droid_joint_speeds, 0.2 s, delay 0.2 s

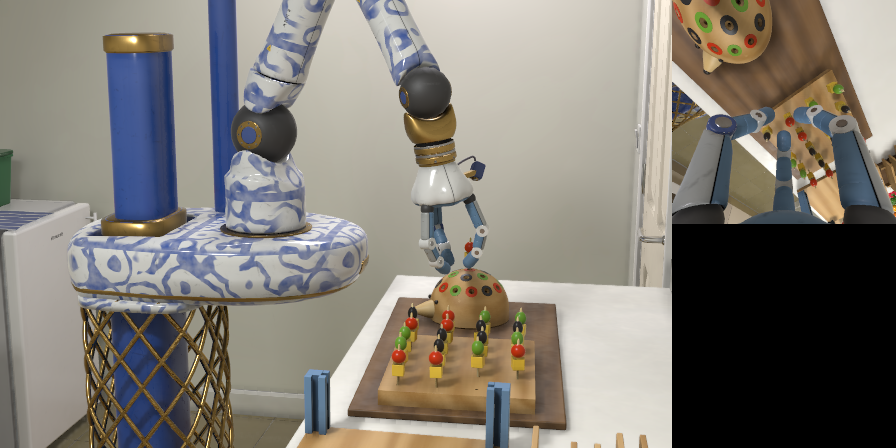R joints 12 18 -25 124 27 35 6, 406 -194 144, 17 4 -98, 46 -88 5, 26, tips 0 -21 146, 18 11 147, -19 11 147. Torso joints 570. Base. Camera 558 -1656 503, -22 96 -20, 98 22 -1

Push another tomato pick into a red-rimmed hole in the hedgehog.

[0.09, 0.23, -0.01, -0.09, 0.12, -0.08, 0.09, 0.82, 0.000, 0.000, 0.000, 0.000, 0.000, 0.000, 0.000, 0.000, 0.000, 0.000, 0.000, 0.000, 0.00]
